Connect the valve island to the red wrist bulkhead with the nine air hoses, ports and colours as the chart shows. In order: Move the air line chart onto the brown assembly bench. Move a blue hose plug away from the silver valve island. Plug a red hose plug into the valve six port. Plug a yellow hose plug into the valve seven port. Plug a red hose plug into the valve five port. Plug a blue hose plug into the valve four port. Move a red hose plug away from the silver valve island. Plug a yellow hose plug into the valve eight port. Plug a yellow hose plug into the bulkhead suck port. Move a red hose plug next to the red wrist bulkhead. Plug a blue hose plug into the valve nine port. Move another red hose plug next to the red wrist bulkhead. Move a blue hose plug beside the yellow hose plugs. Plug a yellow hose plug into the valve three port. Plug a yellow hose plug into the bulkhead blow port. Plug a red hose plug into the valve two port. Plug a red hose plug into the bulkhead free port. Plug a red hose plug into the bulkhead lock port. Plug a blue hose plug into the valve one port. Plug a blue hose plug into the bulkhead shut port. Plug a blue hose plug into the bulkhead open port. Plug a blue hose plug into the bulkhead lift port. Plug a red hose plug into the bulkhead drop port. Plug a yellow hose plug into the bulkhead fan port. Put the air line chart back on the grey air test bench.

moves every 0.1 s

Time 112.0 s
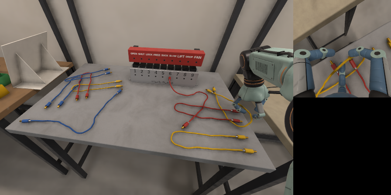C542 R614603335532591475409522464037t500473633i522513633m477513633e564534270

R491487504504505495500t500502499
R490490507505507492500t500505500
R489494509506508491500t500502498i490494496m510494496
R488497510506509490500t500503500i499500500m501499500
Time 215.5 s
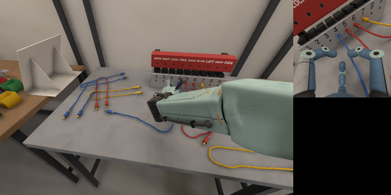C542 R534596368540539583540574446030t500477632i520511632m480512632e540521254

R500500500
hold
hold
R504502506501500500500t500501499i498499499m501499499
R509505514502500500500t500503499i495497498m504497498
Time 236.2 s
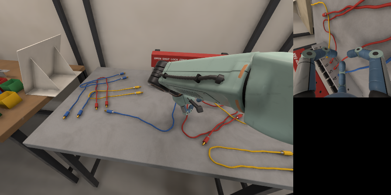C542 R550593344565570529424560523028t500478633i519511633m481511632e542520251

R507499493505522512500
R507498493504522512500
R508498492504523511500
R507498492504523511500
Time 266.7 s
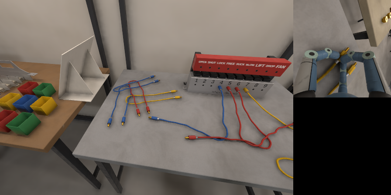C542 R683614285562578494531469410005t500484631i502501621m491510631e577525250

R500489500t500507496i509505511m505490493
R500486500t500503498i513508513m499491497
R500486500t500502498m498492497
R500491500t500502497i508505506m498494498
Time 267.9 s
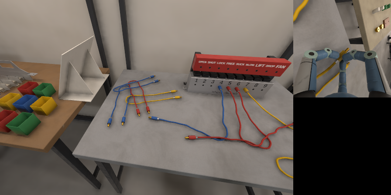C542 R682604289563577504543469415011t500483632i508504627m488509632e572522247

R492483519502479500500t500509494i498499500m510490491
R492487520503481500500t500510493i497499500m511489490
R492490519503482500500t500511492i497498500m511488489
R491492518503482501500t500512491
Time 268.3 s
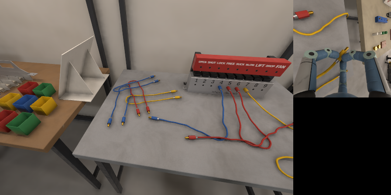C542 R678597298559577525566472430010t500483632i507503627m489509631e569520244

R491493518503482501500t500511491i498499500
R490493520504481501500t500510492i499501502m508488491
R488493523504479502500i500501502m507488491
R488493525505477502500i501502504m506488492
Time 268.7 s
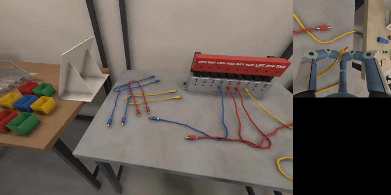C542 R673594308547576545584477451010t500483632i507503627m489509631e570520243

R486494528506476503500t500509493i502502504m505488492
R483494530506476504500i503502504
R482495531506476505500i503502503m505489493
R481496531506476506500t500509493
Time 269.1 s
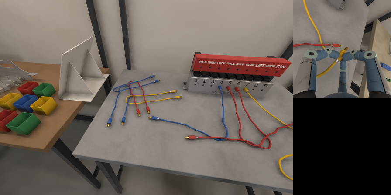C542 R667591320528573562596483478011t500483632i508505629m489509631e575522245

R480498531506476507500
R478499532506476508500
R475502536507480509500i500500501m505488493
R471506541507484511500t500510492i499499500
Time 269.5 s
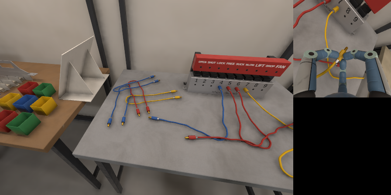C542 R657590334497568573599493510013t500483632i510506630m489509631e585529251

R471514542507493513500
R473521541507502513500
R478523539507504511500
R484523536505503509500
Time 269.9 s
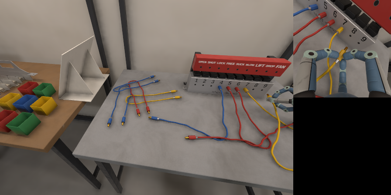C542 R644597355480556580598510517013t500483632i510506631m489509631e588535258

R492518528503502505500
R496513520
R498506509
Rt500507494i502500501m502491495
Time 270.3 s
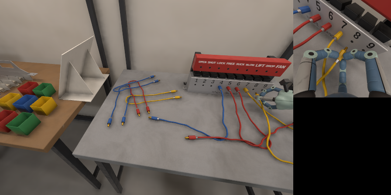C542 R642603364479553582598514516013t500483632i510506631m489509631e590539263

hold
Rt500508493
Rt500509494i499499500m504490495
Rt500509494i497498498m506489493
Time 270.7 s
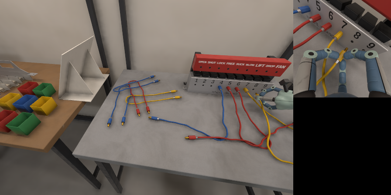C542 R642603364479553582598514516014t500484631i511506631m487509632e590539263

R500500501t500507495i499500499m505490494
R501498505t500507496
R502496509t500508495i499500500m507489493
R502495511t500507496i496498497m506491495
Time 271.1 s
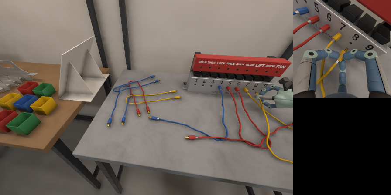C542 R642602366479553582598514516013t500484631i510506630m487509632e590540264

R502496511t500506497i497499498m505492496
R501499509t500506496i499500499m505491494
R501502506t500507495m507490493
R501504504t500506496i499499499m506492494
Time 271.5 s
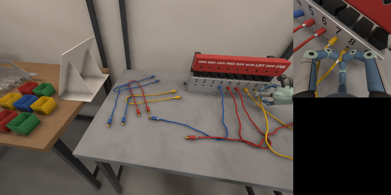C542 R643601370479553582598514516012t500484631i508505629m487509632e592543266

R500504503t500505497i501500500m505493496
R500502502
R500501502
R501501502
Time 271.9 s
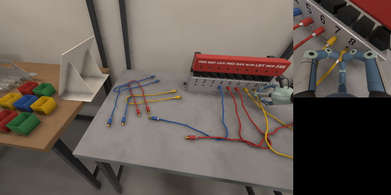C542 R643602371479553582598514516012t500484631i508505629m487509632e592544266

R501500503
hold
Ri502502501m504492495
hold
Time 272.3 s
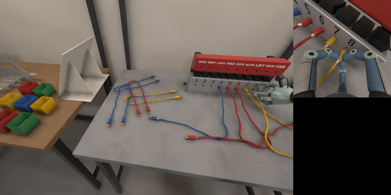C542 R643602372479553582598514516012t500484631i509505629m488509632e592544267

Ri499500500
hold
hold
R500500501t500508495i497498498m507490493
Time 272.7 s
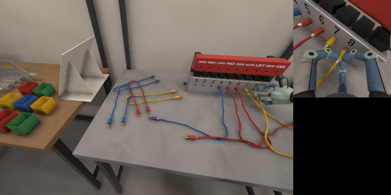C542 R643602372479553582598514516012t500484631i509506629m488509632e592544267

R500500501500501500500t500510493i494497496m509488490
R500499501503503500500t500511492i492495494m512487488
R500497501507504499500t500512491m512486487
R500496501508505499500t500514490i493496496m514485485
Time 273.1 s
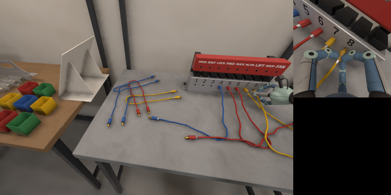C542 R643602372482550584598514513009t500483631i506503626m488509632e591543266

R500496500508506499500t500516488m516484482
R499496500508506498500t500517487i494497497m518483481
R499495500508505498500t500516487i495497498m517484481
R500497502t500515488i496498499m516484483
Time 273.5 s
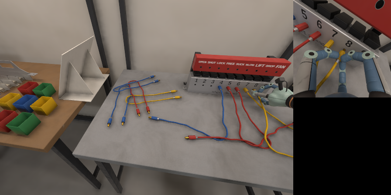C542 R643600372491539592599510506009t500483632i505502626m487509632e588539265

R501499504502501500500i496499499m515485484
R501499506t500514488i498500500m514485485
R501499506t500514489i499500501m513485486
R500500505t500513489i499501501
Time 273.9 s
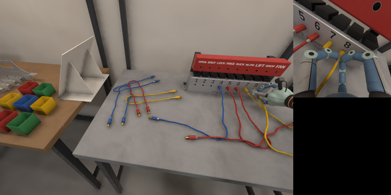C542 R644600373491538592599510506009t500483632i505503626m487509632e588540265

hold
R500500503i500501501
Ri500501502
hold
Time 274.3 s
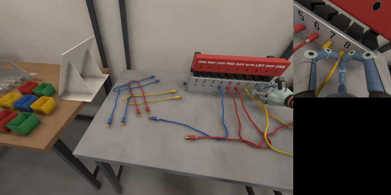C542 R644600373491538592599509505010t500483632i505504628m487509632e588540265

Ri499500500
Rt500510493m510488490
Rt500504497i500500499m504495497
R500500503t500499500i501500500m499500500
Rt500497500i503502500m497502500
R501500502t500494500i505503500m496503500
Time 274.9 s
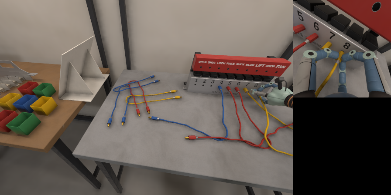C542 R644600374491537592599509505012t500482631i506504628m486509632e588540265

Rt500493501i511506503m493504501
R500500500t500496501i511505504m495502501
Rt500499501i509504504m497500501
R500500501
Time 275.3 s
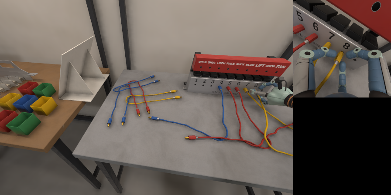C542 R644600374491537592599510505028t500476632i517510632m480512632e589541265

hold
Ri501501500
Ri501501500
hold
R499501498t500505500i496498500m504498500
R496505489
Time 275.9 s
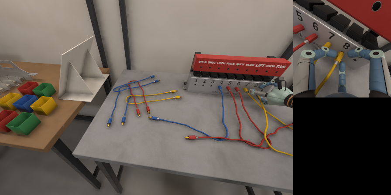C542 R644600374491537592599510505030t500477633i520511632m480511633e589540265

R494508481t500505500m504497500
R495505486t500504500i496497500m504497500
Rt500503500i496497500m504497500
Rt500503500i496498500m505498500
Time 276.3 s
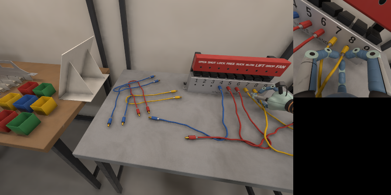C542 R642602369492537592599510505016t500484633i514508633m486508633e587538263

R501500501t500504500i496498500m505498500
R501498502t500504500i496498500m505498500
R501497504t500504500i496498500m505497500
R501498508t500505500i496498501m505497500
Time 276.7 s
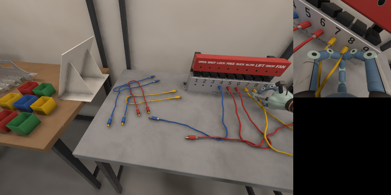C542 R642601369491537592599510505007t500488633i509505632m490506633e587538264

R501500512t500500499i497498501m501500500
R500503513i497498501
R499504513t500504497i498498498m507497495
R498502512t500506498
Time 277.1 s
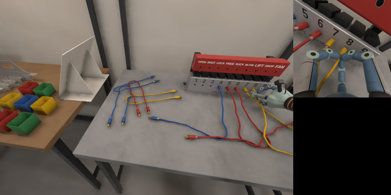C542 R643601372491537592599510505005t500486632i505503629m489505633e588539265

R498500511i499500500
R499498510m508496497
R501497510
R502499507
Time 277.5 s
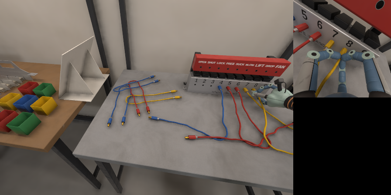C542 R643600372491538592599510505005t500488632i505503630m489506632e588539265

R502499507
R503501507
R502502507
R501504508
